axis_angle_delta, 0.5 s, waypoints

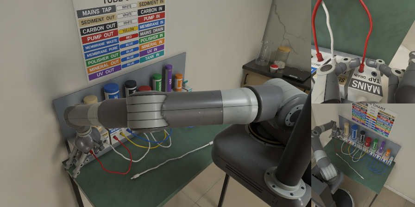R 630 376 935, 15 -14 -98, -17 97 -17, 13, tips 0 -19 157, 30 124 157, 0 17 160, -30 122 160. Base. Camera -139 623 1715, 65 -53 -55, -63 -78 0

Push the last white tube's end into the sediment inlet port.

position: -3.3 -0.4 2.8; rotation: 0.10 0.09 0.99 3.9; gripper: 1.3; thumb: 0.0 0.0 0.0; index: 0.0 0.0 0.0; middle: 0.0 0.0 0.0; ring: 0.0 0.4 -0.4
base: 0.0 0.0 0.0
